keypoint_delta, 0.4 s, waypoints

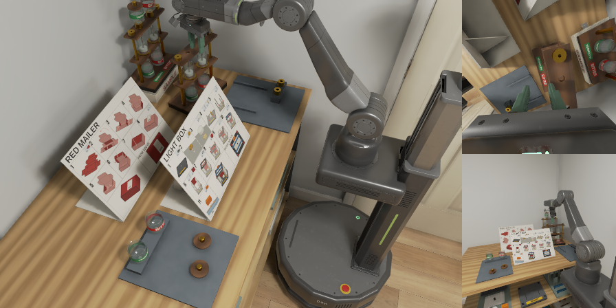R -129 859 1260, 1 100 2, -74 -1 67, 36. Base. Camera 1165, 0 76 65, 100 0 0

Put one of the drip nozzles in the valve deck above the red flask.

R637585519524500516488500503 B500500500
